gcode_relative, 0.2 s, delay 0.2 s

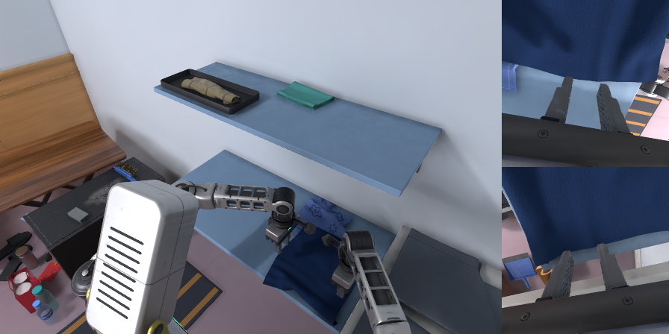R 503 -229 63, 3 0 -100, 100 -2 3, 32. L 508 -8 64, 3 0 -100, -100 1 -3, 32. Base. Camera 1 -334 873, 58 52 -63, 65 -76 -3

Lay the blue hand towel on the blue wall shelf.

T1 G91 G1 X8.4 Y0.2 Z-7.5 A0.0 B0.7 C0.0 S32.3
T2 G91 G1 X7.6 Y0.0 Z-7.3 A0.0 B0.6 C0.0 S32.1
